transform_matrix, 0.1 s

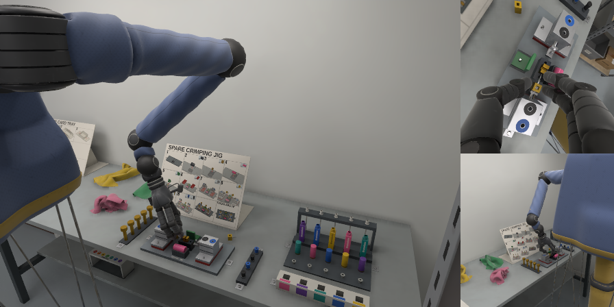R 454 -212 871, -8 -44 -90, -90 -36 26, 20, tips 0 -22 177, 15 21 178, -15 21 178. Base. Camera -276 -783 1543, 83 40 -38, 42 -91 -3
matrix: 0.439 -0.895 -0.080 0.454 -0.823 -0.365 -0.436 -0.212 0.361 0.257 -0.896 0.871; gripper: 0.020; thumb: 0.000 -0.022 0.177; index: 0.015 0.021 0.178; middle: -0.015 0.021 0.178
base: 0.000 0.000 0.000

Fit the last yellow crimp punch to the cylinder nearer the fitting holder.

matrix: 0.439 -0.895 -0.080 0.454 -0.823 -0.365 -0.436 -0.212 0.361 0.257 -0.896 0.876
